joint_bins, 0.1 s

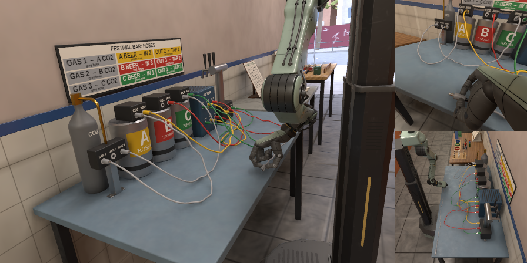R joints 103 -54 127 37 -98 -87, 225 88 823, 10 43 -90, 98 -19 2, 1, tips 23 42 128, 25 69 130, 8 54 75, -14 51 67. Torso joints 712. Base. Camera 130 1064 1309, 32 -90 -31, -95 -31 -9

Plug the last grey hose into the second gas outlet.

132 128 128 126 126 125 0 128 128 128 128 128 128 128 128 128 128 128 128 136 128 128 128
